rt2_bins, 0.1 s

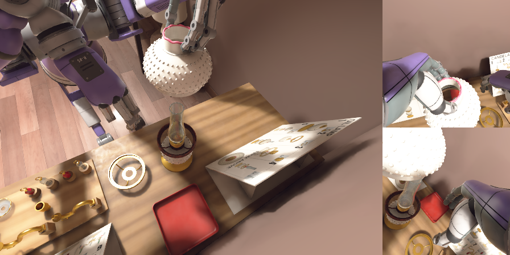R 515 -33 348, -1 0 -100, 99 15 -1, 68, tips 15 5 124, 24 89 126, 6 89 125, -10 40 66. L 535 116 480, -3 -42 -91, -100 9 0, 50, tips 14 -14 124, 24 -79 125, 6 -79 125, -10 -43 56. Camera 778 -81 672, -36 38 -85, 65 76 7

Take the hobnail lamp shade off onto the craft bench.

0 139 148 128 130 128 136 73 128 128 128 128 128 128 128 128 128 128 128 128 117 142 115 128 127 132 161 128 128 128 128 128 128 128 128 128 128 128 128
